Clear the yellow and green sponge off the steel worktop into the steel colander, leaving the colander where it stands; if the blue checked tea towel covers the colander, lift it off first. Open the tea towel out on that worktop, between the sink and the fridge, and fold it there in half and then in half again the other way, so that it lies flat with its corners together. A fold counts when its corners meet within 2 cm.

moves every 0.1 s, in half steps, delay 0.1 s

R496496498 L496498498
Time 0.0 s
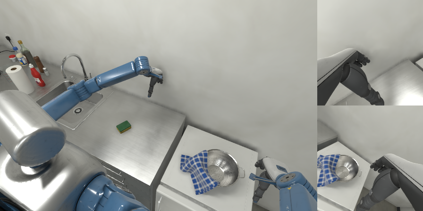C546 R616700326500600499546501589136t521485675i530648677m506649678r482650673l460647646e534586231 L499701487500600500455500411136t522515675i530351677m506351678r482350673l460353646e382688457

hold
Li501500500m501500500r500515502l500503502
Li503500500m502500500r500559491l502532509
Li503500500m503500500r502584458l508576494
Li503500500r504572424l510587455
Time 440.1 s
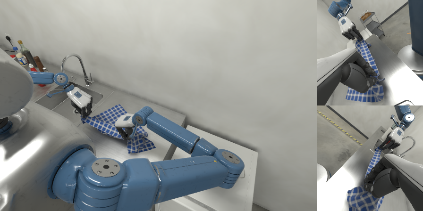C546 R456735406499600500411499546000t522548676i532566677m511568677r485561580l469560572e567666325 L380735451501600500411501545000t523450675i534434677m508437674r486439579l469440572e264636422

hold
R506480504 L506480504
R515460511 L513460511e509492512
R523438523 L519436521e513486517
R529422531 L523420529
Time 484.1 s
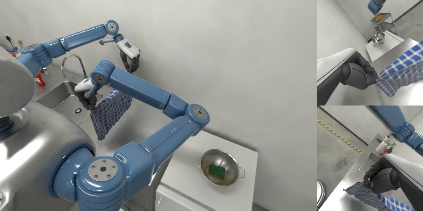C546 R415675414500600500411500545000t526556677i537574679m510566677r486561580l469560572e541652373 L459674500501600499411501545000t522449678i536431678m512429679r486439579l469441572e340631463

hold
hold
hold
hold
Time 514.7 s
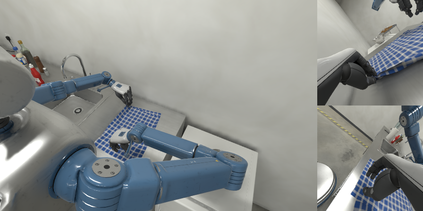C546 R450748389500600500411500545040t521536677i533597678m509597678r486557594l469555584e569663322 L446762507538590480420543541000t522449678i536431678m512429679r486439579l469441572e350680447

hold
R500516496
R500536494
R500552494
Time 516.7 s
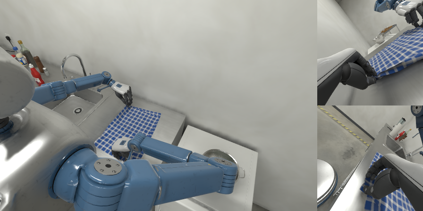C546 R449770388500600500411500545028t521541677i533590678m509592678r486557594l469555584e564673322 L446762507538590480420543541000t522449678i536431678m512429679r486439579l469441572e350680447

R492506500t500506500i500495500m500495500
R492506500t500506500i500495500m500495500
R490506500t500506499i500495500m500495500
R490506500t501506499i500495500m500495500
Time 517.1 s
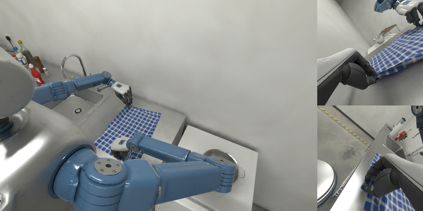C546 R447770389501600500411501545016t521547677i533583678m509585678r486557594l469555584e563674323 L446762507538590480420543541000t522449678i536431678m512429679r486439579l469441572e350680447

R492504500t501506500i500495500m500495500
R492504500t501504500i500496500m500496500
R490504500t500504500i500496500m500496500
R490504500t500505500i500495500m500496500
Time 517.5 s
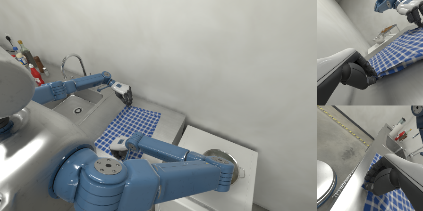C546 R445770390500600500411500545004t521552677i533577678m509579677r486557594l469555584e562675324 L446762507538590480420543541000t522449678i536431678m512429679r486439579l469441572e350680447

R492504500t500505500m500496501
Rt501501500i500495500m500496501
R498506498i500495499m500495500
Rt501504499i500496499m500497499
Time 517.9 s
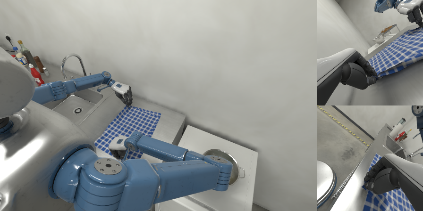C546 R444770391500600500411500545000t521553678i534573679m509574678r486557594l469555584e561676325 L446762507538590480420543541000t522449678i536431678m512429679r486439579l469441572e350680447

R502504496t502517495i498494497m499495497r500500498l501500499
R502492496t503530490i496489495m499490494r500500496l501501496
R500478496t505538484i495485493m498485491r500500496
R500468498t504535485m499486492r500500496l501501496
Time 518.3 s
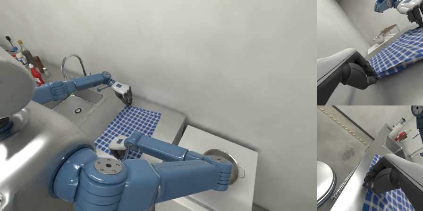C546 R444769391500600500411500545000t521556677i533571678m509573677r486557591l470556582e561676325 L446762507538590480420543541000t522449678i536431678m512429679r486439579l469441572e350680447

R504462498r500500496l501501497
R512466497500502500500r500500496l501501497
R520470495500504500500r500501496l500501497
R528478497500506500500r500501496l500500497
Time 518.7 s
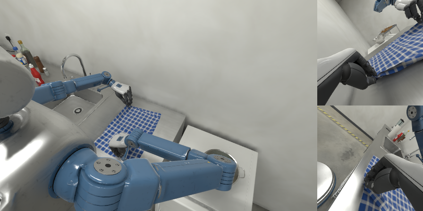C546 R446762391500600501411500546000t522558676i533571678m510572677r486557587l470557578e564673324 L446762507538590480420543541000t522449678i536431678m512429679r486439579l469441572e350680447

R532482498500508500500r499501496l500501497 L500496496
R530486497498508500500r499501496l500501497
R526488497l500501497
R514492497500502500500r500502498l500501498
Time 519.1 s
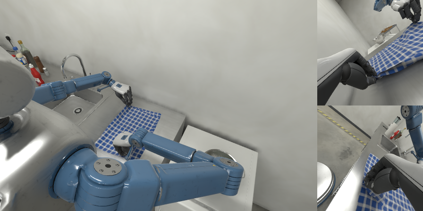C546 R452758390500600500414500551000t522558676i533571678m510572677r486558582l470558574e567669319 L446762507538590480420543541000t522449678i536431678m512429679r486439579l469441572e350680447

Rr500502498
hold
Rr499502499
hold
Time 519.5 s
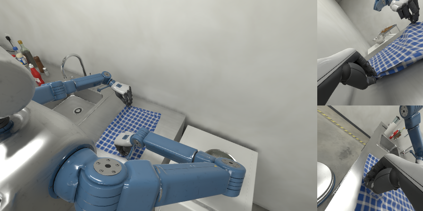C546 R453758390500600500414500551000t522558676i533571678m510572677r486560580l469559572e568668318 L446762507538590480420543541000t522449678i536431678m512429679r486439579l469441572e350680447

R502500498
R510502496
R520504495
R526506493
R528508493e510482492
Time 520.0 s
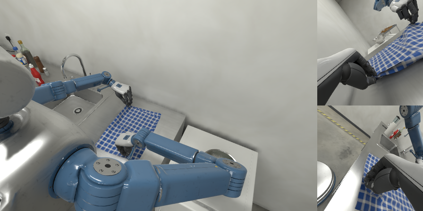C546 R456758390500600500414500551000t522558676i533571678m510572677r485561580l469559572e569667316 L446762507538590480420543541000t522449678i536431678m512429679r486439579l469441572e350680447

R524512493500502500500e508486494
R516516495
R508518498500502500500
R506520498
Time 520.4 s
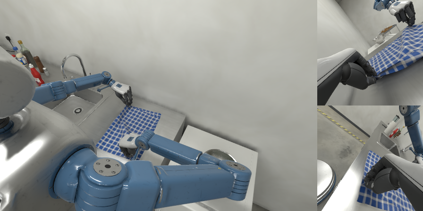C546 R461761389500600500414500552000t522558676i533571678m510572677r485561580l469559572e571665314 L446762507538590480420543541000t522449678i536431678m512429679r486439579l469441572e350680447

R504520496500502500500
R502518496
hold
R500502498
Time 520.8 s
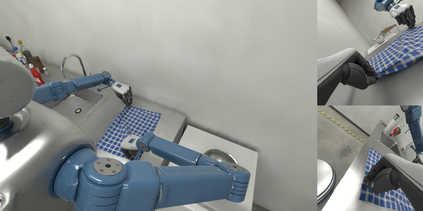C546 R462766389500600500415500553000t522558676i533571678m510572677r485561580l469559572e570667313 L446762507538590480420543541000t522449678i536431678m512429679r486439579l469441572e350680447

R500498498
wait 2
Rt503532486
Rt502522491i498492496m498494496r500499502l501499502
Rt500501497i500507499m499508499r500497509l500499505
Rt499486500i501517500m499517501r500498507l501497509
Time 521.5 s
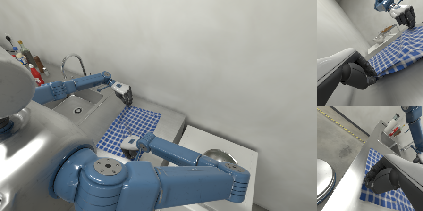C546 R462766389500600500415500553000t522558676i533571678m510572677r485561580l469559573e570667313 L446762507538590480420543541000t522449678i536431678m512429679r486439579l469441572e350680447

Rt499483501i500518500m500518502r500498510l501498506
Rt499483502i500514501m500513502r500499507l500499504
Rt500494501i500505501m500504501r500498504l500500502
Rr500500502l500500502
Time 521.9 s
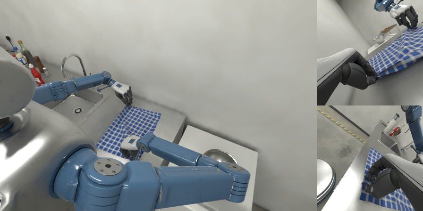C546 R462766389500600500415500553025t521543676i533590678m509590678r486557592l469556581e570667313 L446762507538590480420543541000t522449678i536431678m512429679r486439579l469441572e350680447

R500496498m500499500l501500502
R500482498t500501500i500499500
R498466498l501499502
R496454496
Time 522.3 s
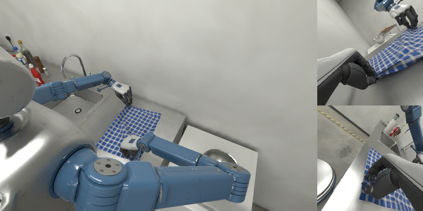C546 R462764389500600500415500553027t521542677i534591678m509591678r486557594l470556583e571665312 L446762507538590480420543541000t522449678i536431678m512429679r486439579l469441572e350680447

R494452498t500499500i500501500m500501500
R484454505t500495500i500505500m500505500
R469460512500498500500t500492500i500508500m500508500
R445474521
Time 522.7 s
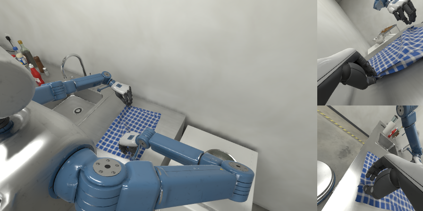C546 R460755390500600500415500553029t521541677i534592678m509592678r486557594l470555585e571663313 L446762507538590480420543541000t522449678i536431678m512429679r486439579l469441572e350680447

R425488532500496500500
R416494534500494500500e456530588
R416494534e454526586
R416492534500496500500
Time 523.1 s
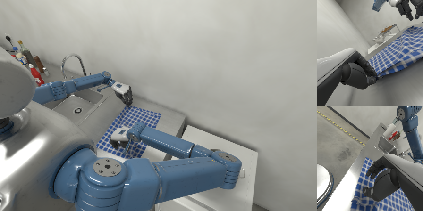C546 R446752396500600500414500550042t521535677i534598678m509598678r486557594l470555585e565668327 L446762507538590480420543541000t522449678i536431678m512429679r486439579l469441572e350680447

R417494532500496500500
R417494532502496500500
R419494532502496500500
R421496532502496502500
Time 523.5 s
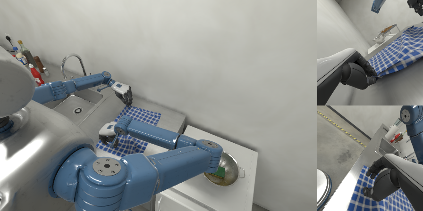C546 R426751404501600499412501547042t521535677i534598678m509599678r486557594l470555585e550676348 L446762507538590480420543541000t522449678i536431678m512429679r486439579l469441572e350680447

R431502529502496502500
R449518520
R467530514
R482536505
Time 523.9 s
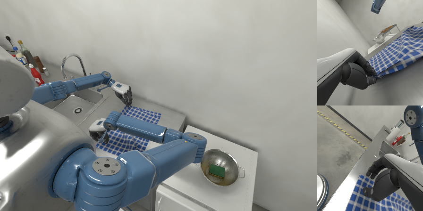C546 R414752410501600499411501545042t521535677i534598678m509599678r486557594l470555585e541679355 L445762508538590480420543541000t522449678i536431678m512429679r486439579l469441572e350680447

R492530502
R498518498
R500504498
hold
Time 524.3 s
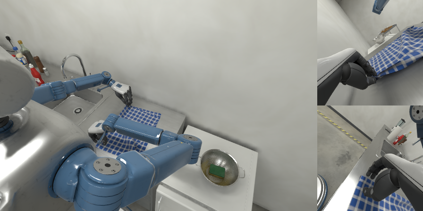C546 R411759411500600499411501545042t521535677i534598678m509599678r486557594l470555585e537683356 L446762507538590480420543541000t522449678i536431678m512429679r486439579l469441572e350680447

hold
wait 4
R502498498
Re502490508
hold
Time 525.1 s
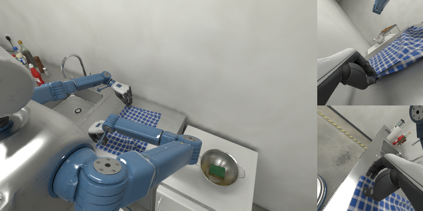C546 R411759412500600500411500545042t521535677i534598678m509599678r486557594l470555585e538683355 L446762507538590480420543541000t522449678i536431678m512429679r486439579l469441572e350680447

hold
R506512494 L502494494502500504500
R512526491 L506492490504500508500
R512530491 L509490486509500514500e493484512
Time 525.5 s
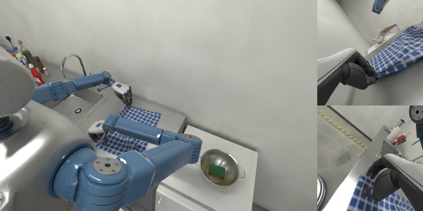C546 R412761411500600500411500545042t521535677i534598678m509599678r486557594l470555585e538683355 L446762507537591481419541541000t522449678i536431678m512429679r486439579l469441572e348679447

R506526496 L511490485511500518500
R502524498 L513488485511500520500
R500524496 L511490485509500518500
R500524498 L509492488507500514500
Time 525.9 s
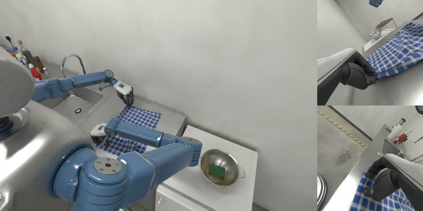C546 R413766411500600500411500545042t521535677i534598678m509599678r486557594l470555585e538685353 L447761505526596487415529544000t522449678i536431678m512429679r486439579l469441572e344676449

R502522498 L506492492506498508500
hold
Rt500503500i500498500m500498500 L500496496500500500500
R504506496t500506500i500495500m500494500 L502498496
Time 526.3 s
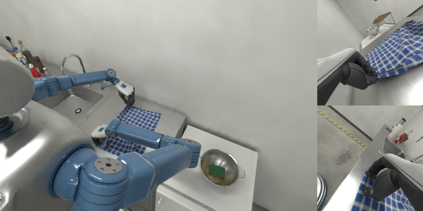C546 R412770411499600500411500545042t521535677i533597678m509599678r486557594l470555585e537687353 L448760504519598491413521544000t522449678i536431678m512429679r486439579l469441572e342673450

R506506496
R508506494t500506500i500495500m500494500
R508506494t500505500i500495500m500494500
R508506492t500505500i500495500m500494500
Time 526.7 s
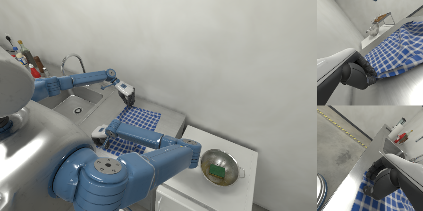C546 R413770411500600500411500545030t521541677i533592678m509592678r486557594l470555585e538687352 L449760504519598490413522544000t522449678i536431678m512429679r486439579l469441572e343673450

R508506492t500505500i500495500m500494500
R508506494t500505500i500495500m500494500
R508506494t500505500i500495500m500494500
R508506494t500506500i500495500m500494500
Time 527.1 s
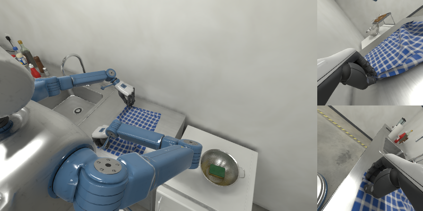C546 R414770410500600500411500545018t521546677i534586678m509584678r486557594l470555585e538686351 L448760504519598490413522544000t522449678i536431678m512429679r486439579l469441572e343673450

R510506492t500506500i500495500m500494500
Rt500506500i500495500m500494500
R508506494t500506499i500495500m500494499
R508506494t500506499i500495500m500493499
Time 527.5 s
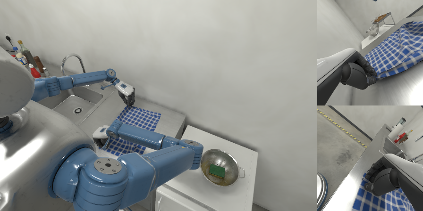C546 R415770410500600500411500545007t521551677i534581678m509578679r486557594l470555585e539686351 L448760504519598490413522544000t522449678i536431678m512429679r486439579l469441572e343673450

R508506494t500507499i500494499m500493499
Ri500494500
Rt501508498i499496499m499495498
Rt502522492i497489496m498489494r500500497l500501497
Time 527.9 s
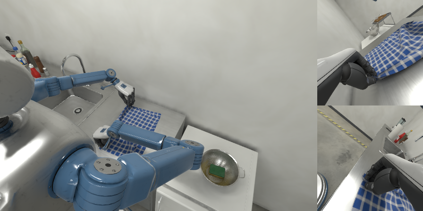C546 R416770410499600500411500545002t521553678i534577679m510574679r486557594l470555585e540686350 L448760504519598490413522544000t522449678i536431678m512429679r486439579l469441572e343673450

R504506494t504534487i496484493m498483491r500500496l501500496 L502496496502500502500
R504492494t505538485i496482493m498481490r500500496l501501496 L508488492502500504500
R504476496r500500496l501501496 L515478487502500506500
R502464496r500500496 L521470483504500508500
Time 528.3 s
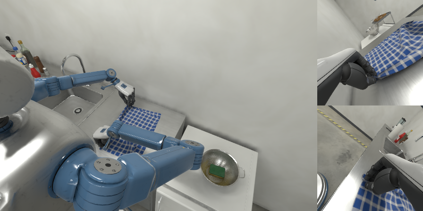C546 R416769409500600500411500545000t520554677i534575678m508575679r486557590l470556581e540686350 L449760504518598491413520544000t522449678i536431678m512429679r486439579l469441572e342673450

R502456496r500501496l501501497 L523466483504500508500
R502456496m504489493r500501496l500501497 L525464483504500508500
R506456496r500501496l500501497 L523466483504500510500e519472515
R510454496i495483493m503488493r500501496l500501497e515468513 L525466483504500510500
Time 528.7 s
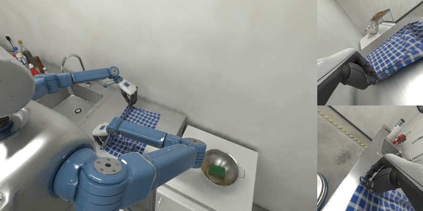C546 R416761409500600500411500546000t522557677i535575678m505568676r486558585l470558577e542683351 L453754501512599494412514545000t522449678i536431678m512429679r486439579l469441572e342669452

R514450497t501534485m499485492r500501496l500501497 L525464485506500508500
R514450497i494480492 L525466483504500508500
R514452497r499502498l500501498 L523468483504500508500
R512456497 L521470483504500508500
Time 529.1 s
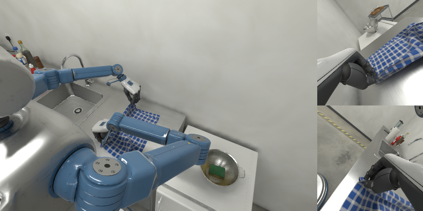C546 R419750409500600500411500546000t526557677i536577679m508568677r486559580l469559573e547675352 L459746498505600498411505545000t522449678i536431678m512429679r486439579l469441572e344662456

R510464496r499502499 L515476487
R506478496 L510484492502500502500
hold
hold
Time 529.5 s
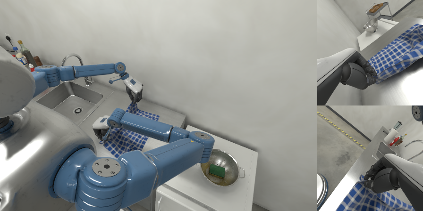C546 R421744409500600500411500546000t526557677i536577679m508566676r485560580l469560572e548673353 L462743497501600500411501545000t522449678i536431678m512429679r486439579l469441572e345660457

hold
hold
hold
hold
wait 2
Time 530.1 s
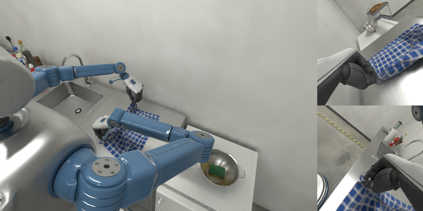C546 R421744409500600500411500546000t526557677i536577679m508566676r485560580l469560572e548673353 L461743496501600500411501545000t522449678i536431678m512429679r486439579l469441572e345660457

R506484496 L508482494
R514466491 L516464491
R521448487 L523442489
R527438485 L527432487e525470513
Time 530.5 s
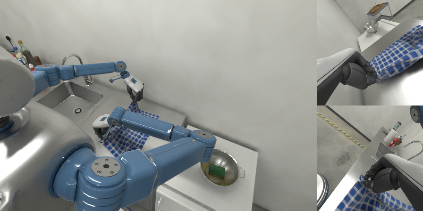C546 R423739409500600500411500546000t526557677i536577679m508566676r485560580l469560572e550671352 L463738496502600500411501545000t522449678i536431678m512429679r486439579l469441572e345659457

R527434483 L531426486e527466513
R527432485 L531428484e529470511
R525432487 L529428485e531474511
R525432487 L527428487e531472511
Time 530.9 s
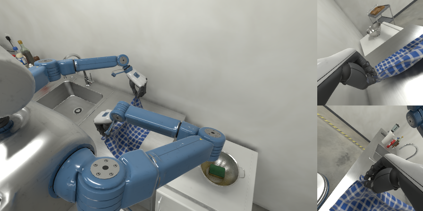C546 R429725406500600501411499546000t526557677i536577679m508566676r485560580l469560572e556663350 L470723493501600500411501545000t522449678i536431678m512429679r486439579l469441572e347652459

R521432487 L523428489e531470511
R518430489 L522424491
R512430491e512450507 L516424491
R506432494e509450512 L510428494
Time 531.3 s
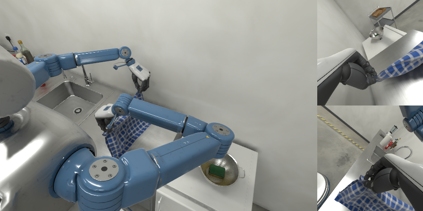C546 R433711404500600500411499546000t526557677i536577679m508566676r485560580l469560572e561653348 L475708491501600500411501545000t522449678i536431678m512429679r486439579l469441572e350645461

R500434498500498498500 L506430496
R496434500 L502430498
R492434500 L498430500
R490436500 L494430500e510466506
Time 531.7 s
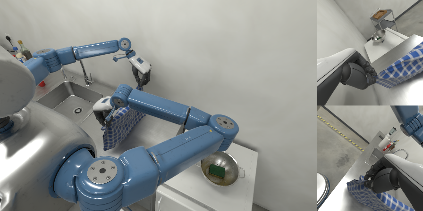C546 R433697404500600501411500545000t526557677i536577679m508566676r485560580l469560572e562644351 L476693491502600500411501545000t522449678i536431678m512429679r486439579l469441572e351638463

R490436500 L494432500
R490438500 L494432500
R492450500 L494444500
R494462500 L496458500
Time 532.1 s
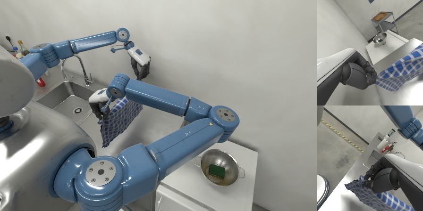C546 R432684405500600501411500545000t526557677i536577679m508566676r485560579l469560572e561636355 L475679492502600500411502545000t522449678i536431678m512429679r486439579l469441572e350631464

R496478498 L498478498
L500490498
L502498498500500502500
hold
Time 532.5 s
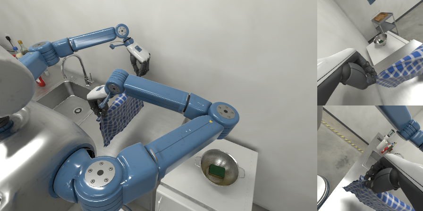C546 R431680405500600500411500545000t526557677i536577679m508566676r485560580l469560572e560633357 L475676492502600500411501545000t522449678i536431678m512429679r486439579l469441572e350629464

L500498496
hold
L498496496
R498500496 L496496496
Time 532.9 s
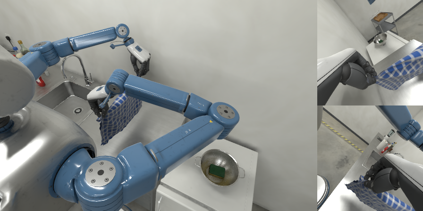C546 R431680405500600500411500545000t526557677i536577679m508566676r485560580l469560572e560633357 L475676492501600500411501545000t522449678i536431678m512429679r486439579l469441572e351629464

hold
hold
hold
hold
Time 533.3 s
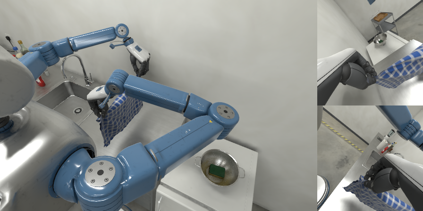C546 R431680405500600500411500545000t526557677i536577679m508566676r485560580l469560572e560633357 L474675492501600500411501545000t522449678i536431678m512429679r486439579l469441572e350629464

hold
hold
hold
hold
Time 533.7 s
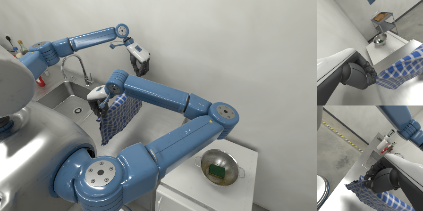C546 R431680405500600500411500545000t526557677i536577679m508566676r485560580l469560572e560633357 L474676492501600500411501545000t522449678i536431678m512429679r486439579l469441572e350629464

hold
hold
hold
hold
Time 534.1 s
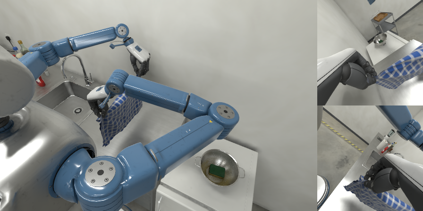C546 R431680405500600500411500545000t526557677i536577679m508566676r485560580l469560572e560633357 L474675492501600500411501545000t522449678i536431678m512429679r486439579l469441572e350629464

hold
hold
hold
hold
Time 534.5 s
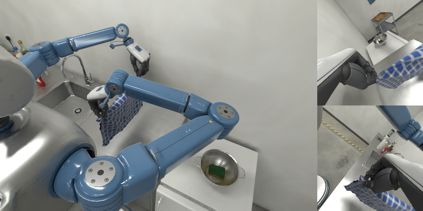C546 R431680405500600500411500545000t526557677i536577679m508566676r485560580l469560572e560633357 L474675492501600500411501545000t522449678i536431678m512429679r486439579l469441572e350629464

hold
hold
hold
R516498489 L515498487
R535500478 L535500478e540498500
